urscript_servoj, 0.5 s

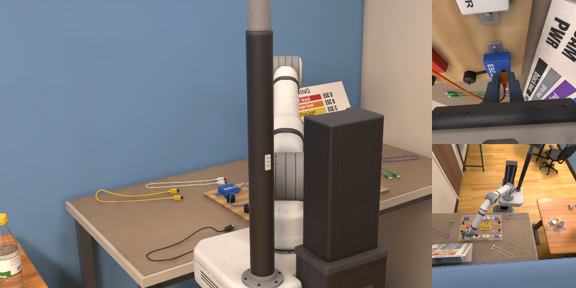R joints 34 58 69 -44 39 84, 631 -497 881, 4 -55 -83, 100 7 0, 14. Torso joints 514. Base. Camera -1044 737 1576, 85 -43 -29, -46 -89 -3
servoj([0.5875, 1.0152, 1.2110, -0.7612, 0.6831, 1.4623])
rq_move(223)
set_torso([0.514])
set_base([0.000, 0.000, 0.0000])

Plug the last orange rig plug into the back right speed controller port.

servoj([0.5917, 1.0446, 1.1972, -0.7500, 0.6682, 1.4500])
rq_move(255)
